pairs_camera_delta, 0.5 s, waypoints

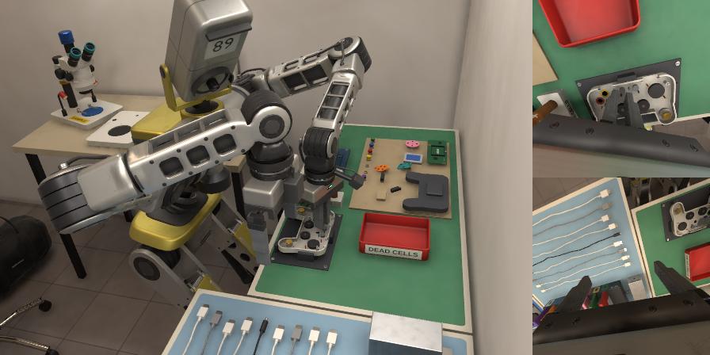R 19 90 760, 9 83 54, 39 -53 75, 110. L 131 102 1096, 9 83 54, -67 45 -58, 12. Base. Camera 738, -9 -83 -54

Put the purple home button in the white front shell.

R: position x=+0 y=+0 z=+0 | L: position x=+18 y=-62 z=+5 rotation rx=-0.1 ry=+0.0 rz=+0.0 grip=+10 | base forward=+0 left=+0 turn_left=+0.0
